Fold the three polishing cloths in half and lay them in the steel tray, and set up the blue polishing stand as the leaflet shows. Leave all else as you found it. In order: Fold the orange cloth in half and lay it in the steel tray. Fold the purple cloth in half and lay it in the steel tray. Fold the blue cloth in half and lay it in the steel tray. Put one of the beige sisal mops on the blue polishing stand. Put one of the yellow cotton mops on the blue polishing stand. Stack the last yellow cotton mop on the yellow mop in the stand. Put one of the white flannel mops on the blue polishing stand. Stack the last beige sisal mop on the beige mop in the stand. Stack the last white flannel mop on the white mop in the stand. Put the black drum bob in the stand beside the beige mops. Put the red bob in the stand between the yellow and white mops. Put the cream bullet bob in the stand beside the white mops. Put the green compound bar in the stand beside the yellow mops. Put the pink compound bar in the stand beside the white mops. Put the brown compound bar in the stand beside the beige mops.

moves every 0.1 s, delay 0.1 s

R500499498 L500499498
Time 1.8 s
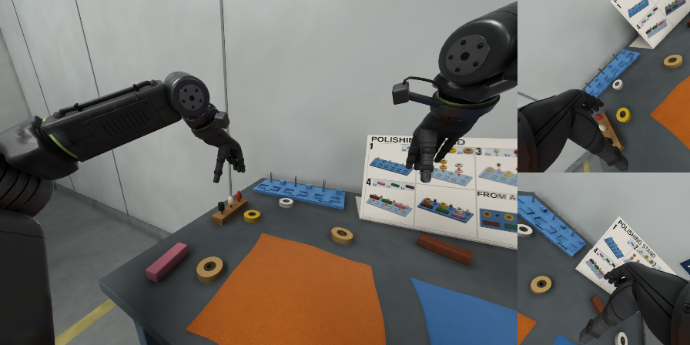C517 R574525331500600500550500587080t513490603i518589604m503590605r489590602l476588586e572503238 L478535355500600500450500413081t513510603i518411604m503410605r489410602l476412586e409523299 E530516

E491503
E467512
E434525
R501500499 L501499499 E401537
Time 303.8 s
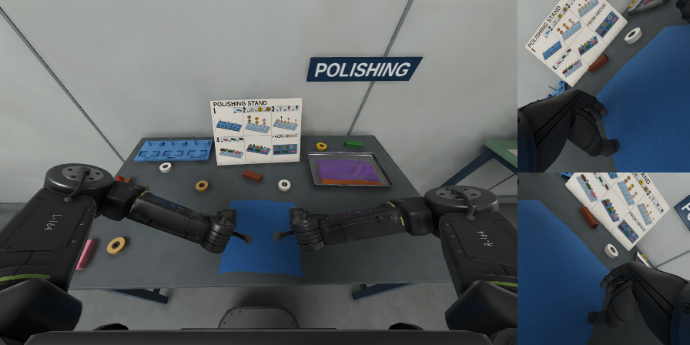C548 R528651317505600503502497600043t512511604i518568605m503567605r489567602l477569592e595579291 L473652316495600503498503400044t512489604i518433605m503433606r490432602l477430592e408573297 E500548

R500509494 L500508496
R500507497 L500507498
R500506499 L500506499
hold
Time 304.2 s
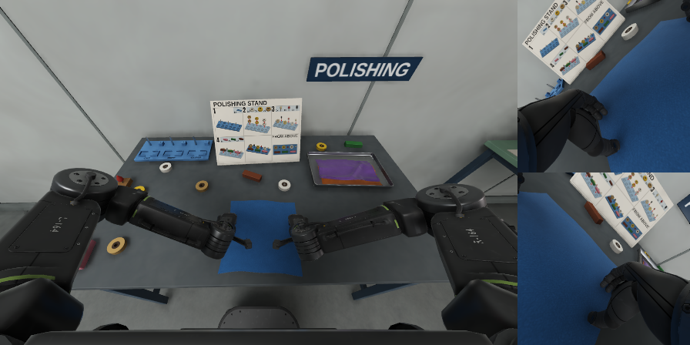C548 R528655314505600503502497600043t512511604i518568605m503567605r489567602l477569592e594580292 L473655315495600503498503400044t512489604i518433605m503433606r490432602l477430592e408576296 E500548

hold
R500501499
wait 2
R500501501t500506500i500495500m500495500r500495500l500495500 L500501501t500495501i500505500m500505500r500505500l500503500
R500501503 L500501503
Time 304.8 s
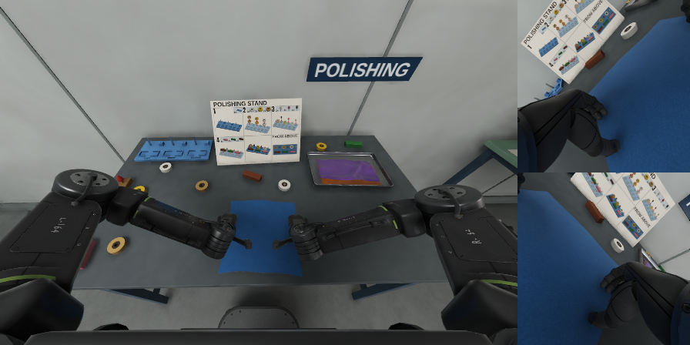C548 R528656314505600502502498600043t512512604i518568605m503567605r489567602l477569592e593580292 L473656315495600503498503400044t512489604i518433605m503433606r490432602l477430592e408576296 E500548

R500501504m500495500r500495500l500495500 L500502504i500505500m500505500r500505500l500503500
R500501505t501501500i500496500m500495500r500495500l500495500 L500502505i500505500m500506500r500505500l500503500
R500501506i500496500m500496500r500495500l500495500 L500502506t501500500i500505500m500506500r500505500l500503500
R501501506t501501500i500496500m500495500r500494500l500495500 L500502506t501501499i500505500m500506500r500505500l500503500
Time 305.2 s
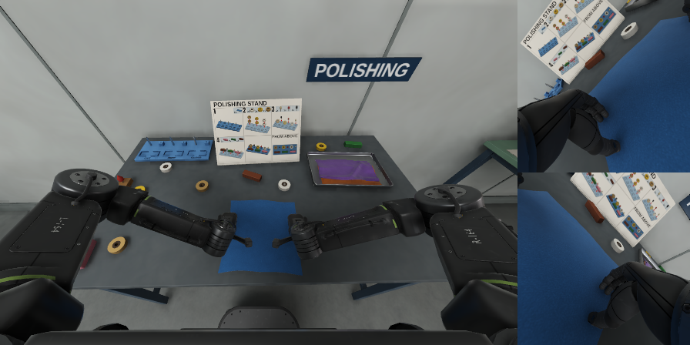C548 R527656315505600502502498600038t512511604i517562605m503561605r489561602l477563592e593580293 L473656316495600502498502400039t512490605i517439605m503439606r490438602l477434592e408576297 E500548

R501501506t501502500i500496500m500495500r500494500l500495500 L499502506t501502500i500505500m500506500r500505500l500503500
R501501506t501503500i500497500m500495500r500494500l500495500 L499501505t501500500i500505500m500506500r500505500l500503500
R500501505t501503500i500496500m500495500r500494500l500495500 L499501505i500505500m500506500r500505500l500503500
R500500505t500503500m500495500r500494500l500495500 L500501505t501499500i500505500m500506500r500505500l500504500
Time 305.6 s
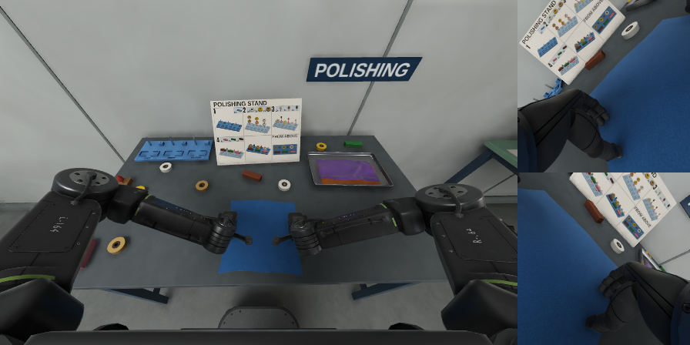C548 R528656317505600502502498600039t512505604i517557605m503555605r489554602l477557592e593580293 L473656318495600502498502400039t512497605i517445605m504447606r490444602l477438592e408576297 E500548

R500500506i500497500m500495500r500494500l500495500 L500501505i500505500m500506500r500506500l500504500
R500500506i500497500m500495500r500494500l500495500 L500501505t501499500i500505500m500506500r500506500l500505500
Ri500497500m500495500r500494500l500495500 Li500505500m500506500r500506500l500505500
Ri500497500m500495500r500494500l500495500 Li500504500m500506500r500506500l500506500
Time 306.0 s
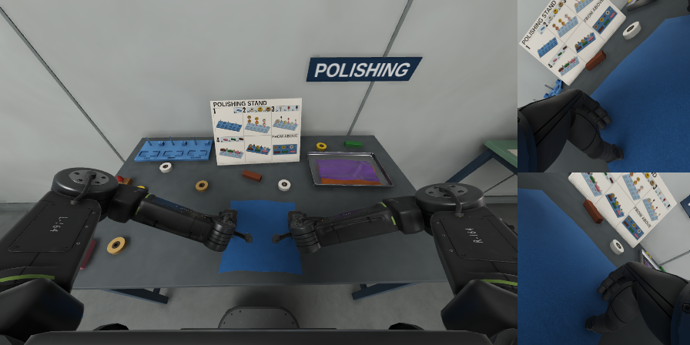C548 R528656319505600502502498600034t512504604i517553605m503549605r489547603l477551592e593579293 L473656319495600503498503400034t512500604i517453605m504454606r490451602l477443592e408575297 E500548

Ri500497500m500495500r500494500l500495500 Li500504500m500506500r500506500l500506500
Ri500497500m500495500r500495499l500495500 Lt500498500i500505499m500502499r500506500l500506500
Ri500497500m500495500l500495500 Li500505499m500500499r500505499l500506500
Ri500496501m500494500l500495500 Li500504499l500506500
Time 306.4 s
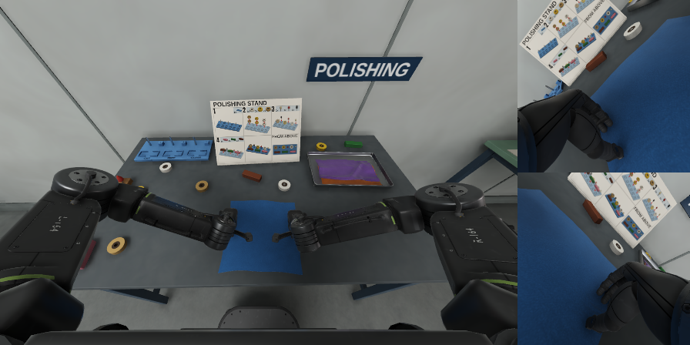C548 R527656319505600502502498600029t512505604i517550605m503543605r489540603l477545592e593579292 L473656320495600503498503400027t513498604i518458605m503458606r490458603l477450592e408575297 E500548

R500501498 L499501497t500494500i500499500m500501499l500507500
R500501496i500495500m501499499 L499501497t500489500i500501500m500503499r500501500l500507499
R500501495i500493499 L500501496t500484500i500504499m500505499
R500501495i500493499 L500501497t500481499i499507498m500506499
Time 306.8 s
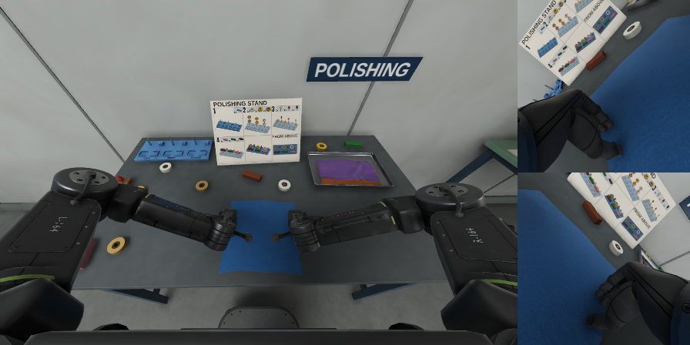C548 R528656319506600503502497600023t512508604i517546606m503541606r489538602l477540592e593579292 L473656319495600503498502400023t513495604i518460605m503459605r490461602l476458592e408575297 E500548

R500501496t501510500i500496498m500498499 L500501497t501481498i499507497
R500500497t501515499i500496498m500497499 L499501498t500490500i500499501m500499501
R500500497t501519498i500496498m500495498 L499500498t501488499i500498501m500500501
R500500497t501517498i499495499m500496499 L499500498t500494500i501496501m500498501
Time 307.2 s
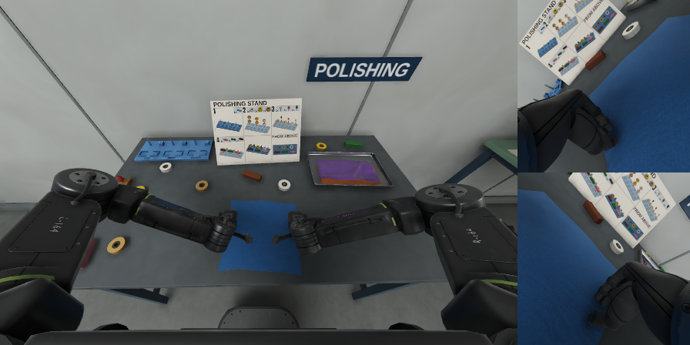C548 R528656318505600502502498600014t512513604i518541604m504539605r489538602l477540592e593580293 L473656318495600502498502400005t513482604i517466602m503464604r489462602l476460591e408576297 E500548

Rt501512498i499495498 Lt500490499i500499500m500501500
Ri499496499 Lt501487498i500502499m500502499
Rt501506499i500495498 Lt501485497i500502499
Rt500499502i501503502m500502502
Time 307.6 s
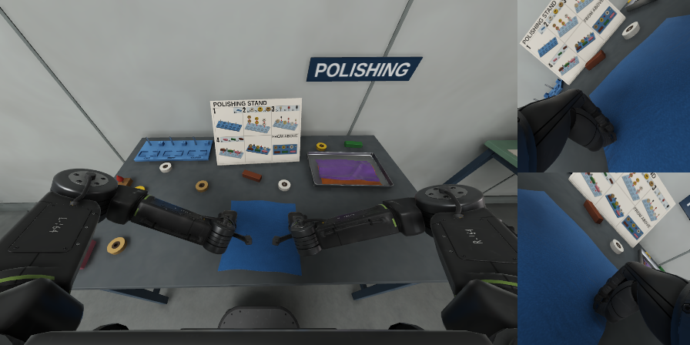C548 R528656317505600503502497600000t513528603i517537603m503535604r489538602l477540592e593580292 L473656318495600503498502400000t513476604i517467602m503464605r489462602l476460591e408576296 E500548

Rt499502502m500504501r500501500l500501500 Lt501489497
Rt500503501i500504501m500505501r501503500l500504500
Rt500505500i500499500m500501500r501500500l500500499 L500500499
R500498498t500507500i500499500l500499500e499497502 L500498499
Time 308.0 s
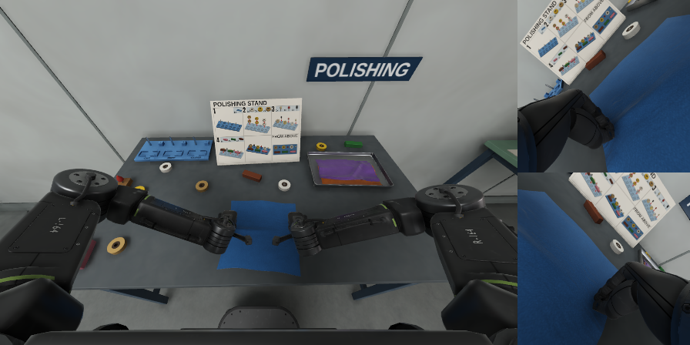C548 R528656317505600502502497600000t513529605i518539604m503539605r489539602l477541592e593580292 L473656318495600503498503400000t512472604i517466602m503465604r489462602l476460591e408576296 E500548

R500495497500500501500m500498500e501495501 L500495498500500499500
R500492495500500502500t500507500 L500492498
R500490494500500502500t500508499 L500490497500500498500m501501499
R500491494t500509499 L500491497e497493501
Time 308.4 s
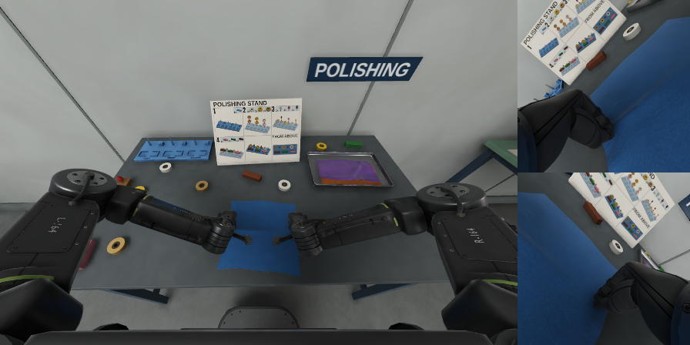C548 R528655316504600502502498600000t512532606i518540605m503539606r490539602l477540592e594579292 L473655317496600503498503400000t512472604i518466603m503465604r489462602l476460591e408575296 E500548

R500494496500500501500t501510497i499496499m500498499
Rt501504498i500501500m500503499r499504500l500504500 L500497498
R500499499i500501500 L500499499
Li499499500m500497499r500496500l500496500
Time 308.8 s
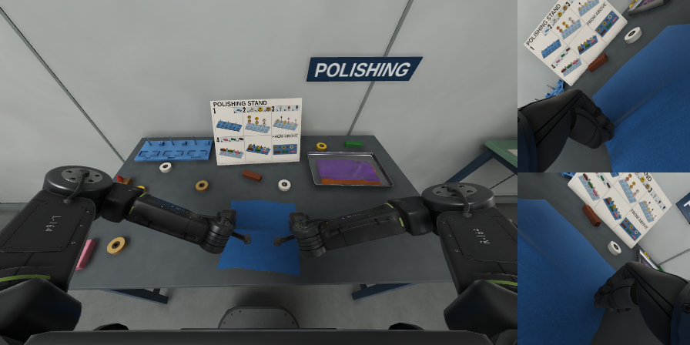C548 R528652315503600502502498600000t512534606i518542605m503540606r490539602l477540592e595578291 L473653317497600503498503400000t512472604i518466603m504465604r489462602l476460591e407573296 E500548

Rt500506498i499497499m500499500 Lt501495498i499497501m499496500
Rt501507498i499496499 Lt501499500i500496502m499496501
Li501496502
R500500500t501505499
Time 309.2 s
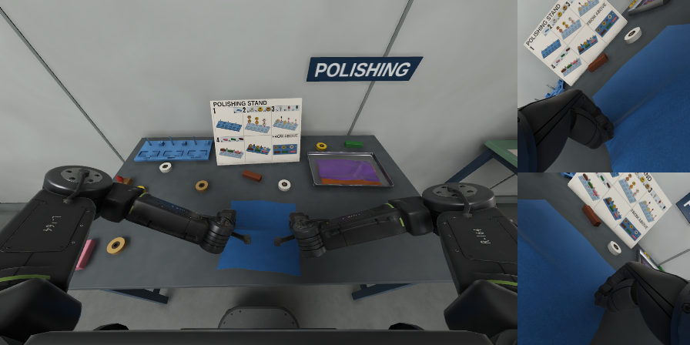C548 R528652315503600502502498600000t512536605i518543606m503541605r489542602l477544592e595578291 L473653317497600503498503400000t512472603i517464603m503461604r490458602l477457591e407573296 E500548

Rt501503499i500497499m500500499 Lt501497499i500499500
Lt501493498i499503499m500501500
Ri500498499 Lt501492497i499504498m501501499
hold
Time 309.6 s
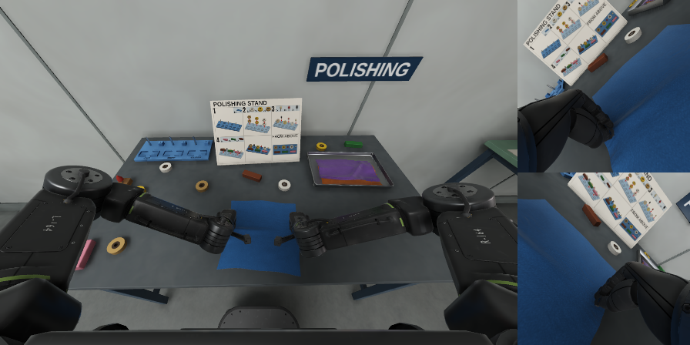C548 R528652315503600502502498600000t512535605i518542605m503542605r489542602l477544592e595578291 L473653317497600503498503400000t513469603i517461605m503461605r489458602l476456591e407573296 E500548

Rt501505498 Lt500502500i501500500m500499500
Li501500500
hold
Rt501506498m500499500 Lt501498500i499502499
Lt501495499i499503499m500501500
Rt501499500i501506501m500505501r500506501l498506501 Lt501501500i500496501m500494501r499494501l499494502
R500500498t500485501i501519502m499518502r500514502l498517502 Lt500513502i501479504m500483502r499484502l498483502
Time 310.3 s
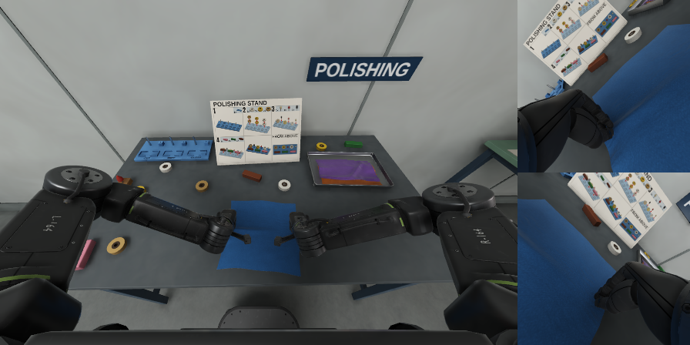C548 R528652315503600502502498600000t512534605i518541605m503541605r489542602l477544592e595578291 L473653317497600503498503400000t512470603i517461604m503460604r489458602l476456591e407573296 E500548

R500500497501501500500t501477500i502527501m500523501r500522501l500525500 L500500498500501499500t500521501i502471501m500475501r499475501l500478501
Rt500476500i500525499m501523500r501523499l501518500 Lt500520501i500475500m500476500r500481499l501482500
R500500497500502500500m501514499l501510499 L500500498500502500500t500512500i499486498r501490499l501488499
R500500497t500493499i499506499l501506499 Lr501493499l501492498
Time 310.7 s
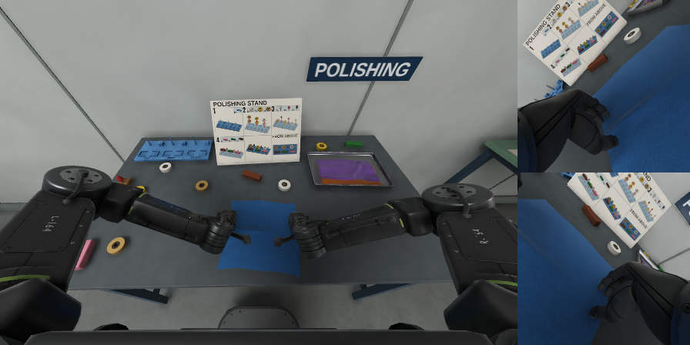C548 R528653315503600503503497600036t512515605i519565607m503563606r489563603l476566593e595578291 L473653317498600503497503400038t513487604i519435607m503437606r488436603l476435593e406573296 E500548

R500500497500502500500i499501499e496497504 L500500499500502500500m500497500
R500500497e495494506 Ll501497499
R499500498e495494506 L500500498
R499500498500501500500e496495505 L500500498500501500500
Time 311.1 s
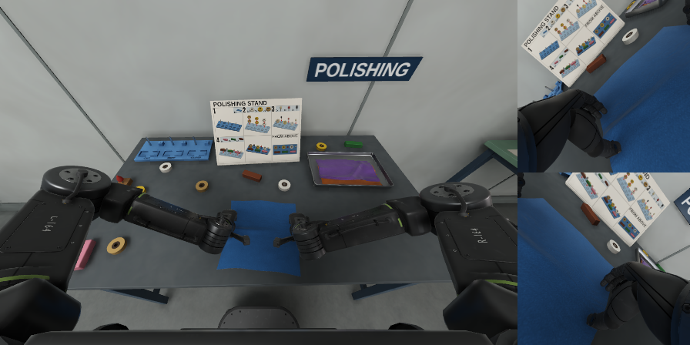C548 R528653314503600503505497600049t512508604i518570605m503570606r490571602l477572592e594578292 L473653317498600503495502400050t513492604i518430606m503429605r489429602l477428592e406573296 E500548

Re496497504
hold
hold
hold
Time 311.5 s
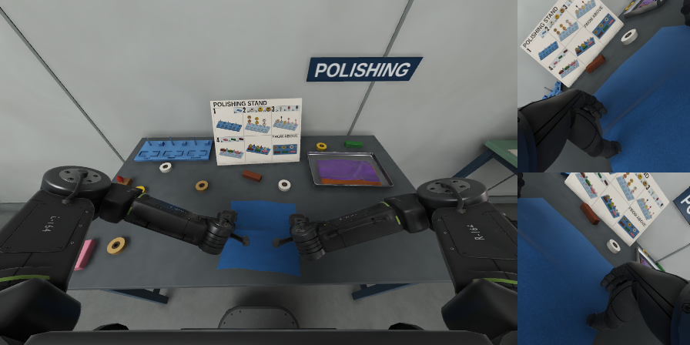C548 R527653314503600503505497600049t512508604i518570605m503570606r490571602l477572592e593577293 L473653316498600503494502400050t513492604i518430606m503429606r489429602l477427592e406573296 E500548

R500503499 L500503499
R500506499 L500507499
R500509499 L500509499
R500509499 L500509499
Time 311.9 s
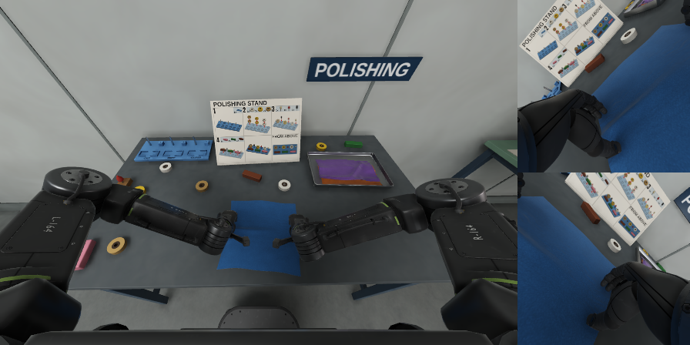C548 R527654314503600503505497600049t512508604i518570605m503570606r490571602l477572592e593577293 L473654316498600503494502400050t513492604i518430606m503429606r489429602l477427592e406574296 E500548

R500507499 L500506499
hold
L500502499
hold
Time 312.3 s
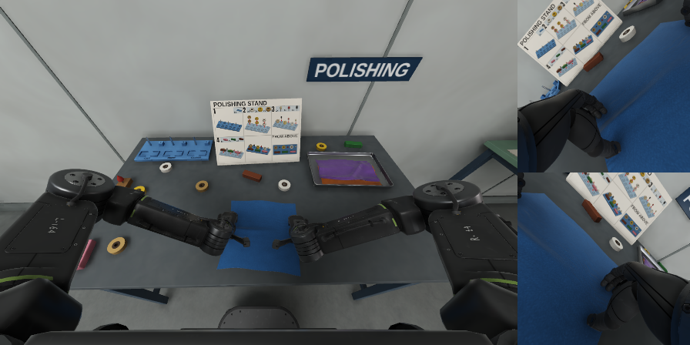C548 R527656314503600502505497600049t512508604i518570605m503570606r490571602l477572592e593579294 L473656317498600502494502400050t512492604i518430606m503429606r489429602l477427592e407575296 E500548

Rt501499501
Rt501504501i500497501m500497500r500497500l500499500 Lt501497501i500502500m500503500r500503500l500503500
Rt501509500i500491500m500491499r500492500l500493500 Lt501491501i500508500m500509500r500508500l500509500
Rt501502500i500499500m500499500r500494500l500494500 Lt501488500i500511500m500512500r500511500l500511500
Rt501508499i500498499m500500499r500495500l500494499 Lt501496500i500500499m500500499r500504500l500504500
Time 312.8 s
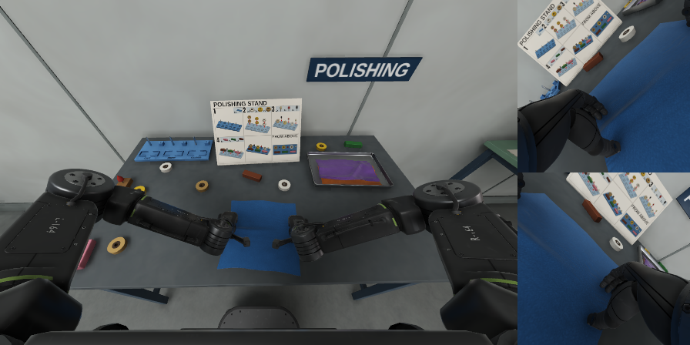C548 R527656314503600502505498600042t512510605i518565606m503565605r490566602l477568592e593579294 L473656317498600502494502400043t512490605i518434606m503434606r489434602l477433592e407575296 E500548

Rt501504500i500496500m500496500l500500499 Lt501490498i500501499m500499499r500503500l500502500
Rt501509500i500495500m500495500r500495500l500497500 Lt501485498i500503499m500501499r500503500l500502500
Rt501500500i500496500l500496500
Rt501502500i500499500m500501500r500495500l500495500 Lt501500500i500501500m500501500
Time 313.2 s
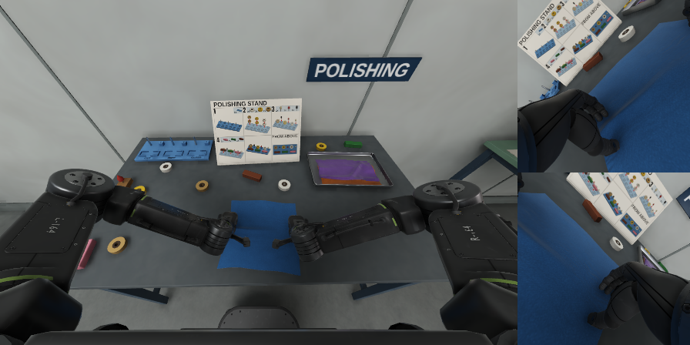C548 R527656314503600502505498600039t512511605i518562605m503562605r490561602l477564592e593579294 L473656317498600502494502400037t512487604i518439605m503437605r489440602l477438592e407575297 E500548

Rt501507500i500498500m500499500r500496500l500495500 Lt501499500i500500501m500501501l500501500
Rt501503500m500498500r499500500l500499500 Lt501494499i500501500r500502500l500503500
Rt501506500i500498500m500496500 Lt501497500i500501500r500500499l500501500
Rm500499500r500498500l500498500 Li500502500m500503500
